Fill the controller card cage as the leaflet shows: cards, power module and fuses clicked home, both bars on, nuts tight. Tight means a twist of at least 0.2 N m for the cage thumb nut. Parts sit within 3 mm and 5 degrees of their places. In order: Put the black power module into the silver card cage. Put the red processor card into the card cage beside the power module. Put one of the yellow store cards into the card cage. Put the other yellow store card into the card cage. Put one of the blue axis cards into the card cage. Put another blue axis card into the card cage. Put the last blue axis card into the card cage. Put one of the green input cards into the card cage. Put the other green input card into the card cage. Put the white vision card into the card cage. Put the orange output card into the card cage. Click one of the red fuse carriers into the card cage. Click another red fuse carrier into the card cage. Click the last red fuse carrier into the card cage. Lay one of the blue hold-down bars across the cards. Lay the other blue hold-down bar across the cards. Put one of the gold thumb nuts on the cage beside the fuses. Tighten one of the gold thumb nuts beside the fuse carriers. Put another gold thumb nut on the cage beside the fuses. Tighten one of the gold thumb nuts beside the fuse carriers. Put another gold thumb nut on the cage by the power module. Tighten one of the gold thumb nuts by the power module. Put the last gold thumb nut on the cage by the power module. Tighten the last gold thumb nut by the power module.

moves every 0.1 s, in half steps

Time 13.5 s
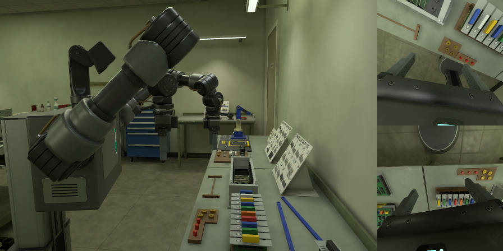C509 R483557477500600500495500600110e494477415 L530575581500600500505500400110e476494609

hold
R500496500 L500496500
R500488500e500488500 L500486500e500488500
R500474500e500474500 L500474500e500474500
R500460498e500460500 L500460498e500460500
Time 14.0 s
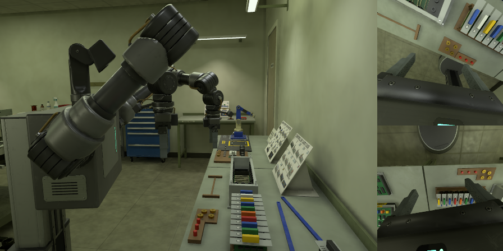C509 R483555477500600500495500600110e493474415 L530572581500600500505500400110e476491609

R498450498e498452498 L498450498e500452498
R498442500e496448498 L498442498e498448498
R500448500e498452500 L500448500e498452498
R500452500e500454500 L500452500e500454500
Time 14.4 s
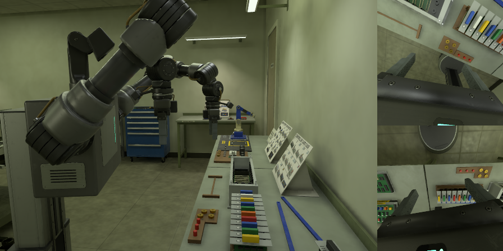C509 R483544477500600500495500600110e493465414 L530562581500600500505500400110e475482609

R500456500e500454500 L500456500e500456500
R500456500e500454500 L500456500e500456500
R500456500e500454500 L500454500e500454500
R500454500e502454500 L500454500e500454500
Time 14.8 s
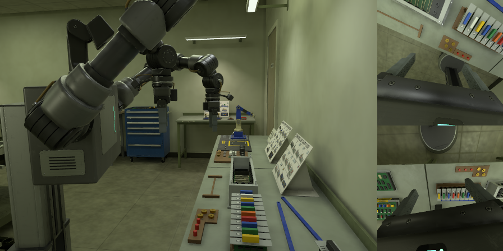C509 R483535477500600500495500600110e493455414 L530553581500600500505500400110e475473609

R500452500e500454500 L500452500e500454500
R500454500e500456500 L500454500e500456500
R500456500e500456500 L500454500e500454500
R498456500e500456500 L500456500e500454500
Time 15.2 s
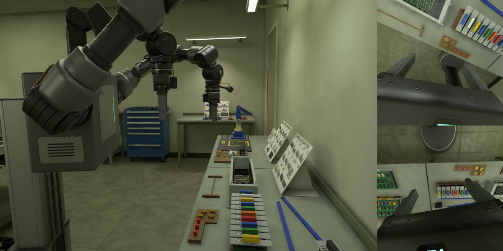C509 R483526477500600500495500600110e493446414 L530544581500600500505500400110e475464609

R498458498e502456500 L500458500e500456500
R500460498e502458500 L498460500e502458502
R500468500e506462502 L498468500e502462504
R500478500e506474504 L500480500e502474502
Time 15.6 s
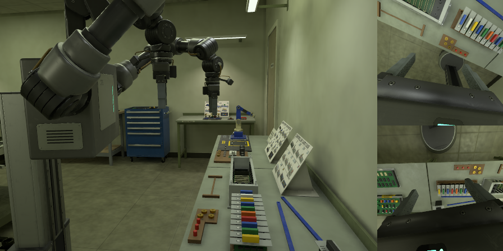C509 R483518477500600500495500600110e493438415 L530536581500600500505500400110e476455609

Re502488502
L500498500
hold
hold
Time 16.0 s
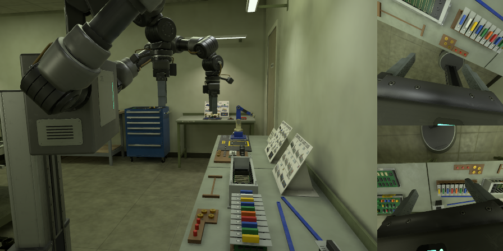C509 R483517477500600500495500600110e494437415 L530535581500600500505500400110e476454609

hold
B500500502
R500500500 B499500510
B498500524
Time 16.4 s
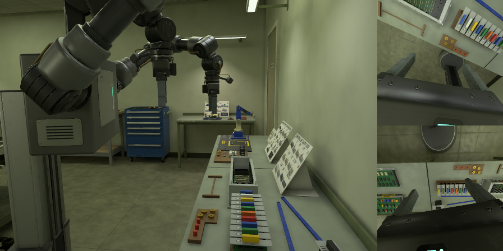C509 R483517477500600500494500600110e494437416 L529535582500600500506500400110e474454610

B496500539
R496498506 L494500506 B495500552
B494500562
B494500570
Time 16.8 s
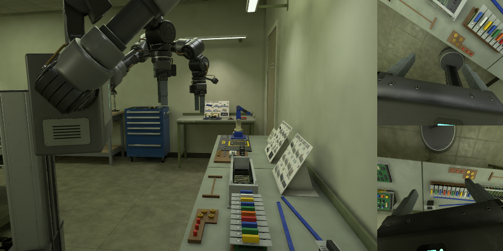C509 R481517489500600500480500598110e501437429 L511535599500600500520500402110e454454618

B493500574
B493499575
R500500498 L500498498 B493500574
B493500570
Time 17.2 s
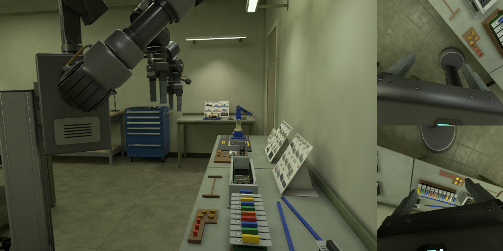C509 R475517505500600500459500591110e508437451 L481535619500600500541500409110e420454626

B494500563
B495500553
L502500498 B496500540
R504500496 L506500496 B497500527
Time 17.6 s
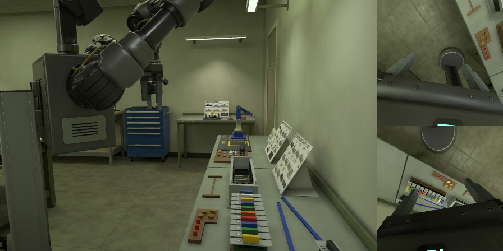C509 R468517517500600500445500584110e510437468 L455535630500600500555500417110e395454626

R506500494 B499500513
L508498496 B501500508
B503500515
L502500500 B506500531
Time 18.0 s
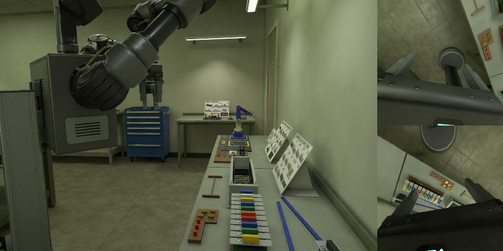C509 R468517518500600500442500581110e511437473 L451535631500600500558500419110e390454626

L494502504 B509500545
B511500556
B513501564
R498500502 L496500502 B514501571
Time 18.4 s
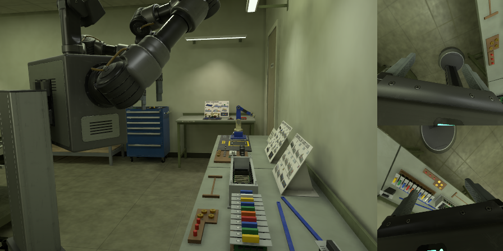C509 R464517533500600500430500571110e514437494 L429535641500600500570500429110e371454626

B515501575
B514501574
B514501573
B513501568
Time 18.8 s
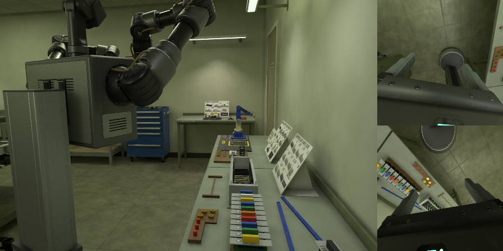C509 R457517550500600500416500554110e513437523 L398535648500600500584500446110e344454621

B511501559
B509501549
L504498496 B507500537
L506498496 B505500523
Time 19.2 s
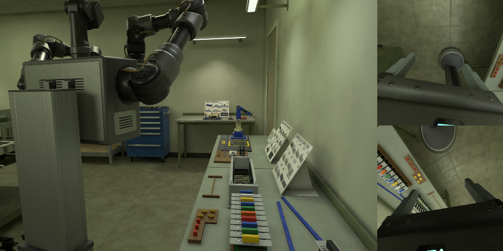C509 R448517561500600500409500541110e509437543 L376535650500600500591500460110e327454614

L506498498
L506498500
R504500498
hold
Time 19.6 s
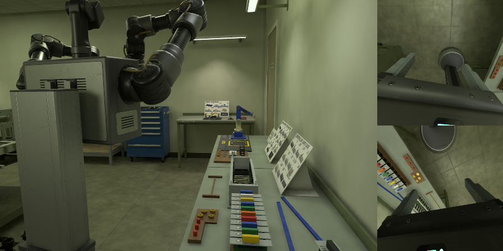C509 R448517562500600500408500539110e509437545 L375535649500600500592500461110e326454613

hold
hold
hold
R502500502500502500500
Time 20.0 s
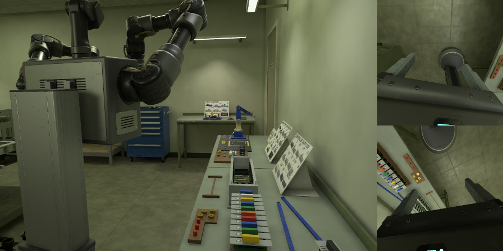C509 R448517562500600500408500539110e509437545 L374535650500600500592500461110e326454613

R510502508500510502500
R519504515500518504500
R527508523500528508500
R538512530500538510500
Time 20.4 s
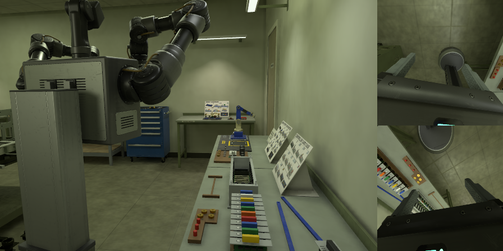C509 R451518565497600500413498549110e513439545 L375535649500600500592500461110e326454613

R550518536501548512500
R562524539499556512500
R576532540497566512500
R592544540494576510500
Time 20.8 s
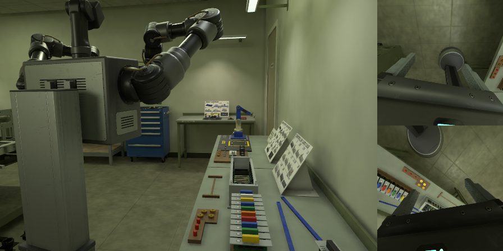C509 R463523572489599501438492578110e526448543 L375535649500600500592500461110e326454613

R608556537492584510500
R624572528489592511500
R637586513486600509500
R650604495482606505500e591588435
